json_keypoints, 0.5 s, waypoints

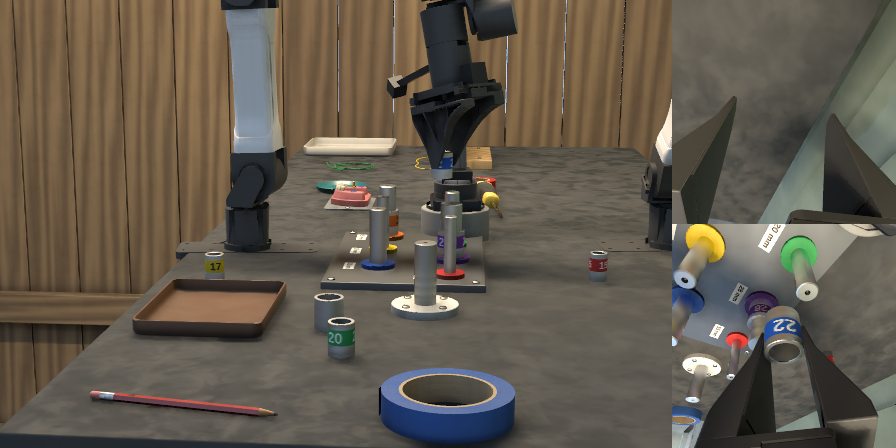R 119 -30 135, 19 16 -97, -64 77 0, 28. L 397 296 112, -1 -1 -100, -3 100 -1, 75. Camera 1616 -162 349, -98 -1 -20, -1 100 0
{"right": {"points": [96.3, -49.7, 250.9, 134.3, -48.9, 134.6, 103.6, -11.9, 134.7]}, "left": {"points": [398.3, 296.8, 231.8, 395.7, 343.3, 111.5, 398.5, 248.3, 112.2]}}

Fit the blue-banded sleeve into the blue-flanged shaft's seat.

{"right": {"points": [194.7, -135.9, 238.5, 230.4, -130.9, 122.5, 206.3, -101.5, 122.6]}, "left": {"points": [398.3, 296.7, 231.8, 395.6, 343.2, 111.4, 398.5, 248.3, 112.2]}}
